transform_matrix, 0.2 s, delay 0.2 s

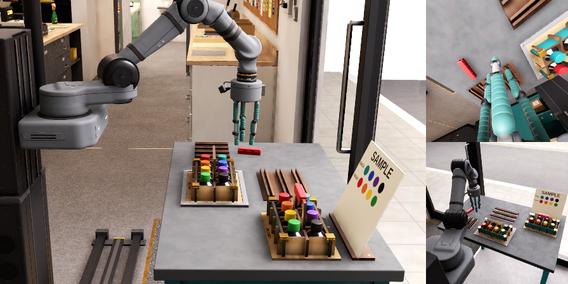R 592 201 84, -1 0 -100, 10 -99 0, 41. Base. Camera 442 -1533 620, 3 95 -30, 100 -2 2
matrix: 0.995 0.101 -0.015 0.592 0.101 -0.995 -0.003 0.201 -0.015 0.001 -1.000 0.084; gripper: 0.041
base: 0.000 0.000 0.000

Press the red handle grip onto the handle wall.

matrix: 0.983 -0.182 -0.007 0.620 -0.182 -0.983 0.002 0.285 -0.008 -0.001 -1.000 0.052; gripper: 0.044
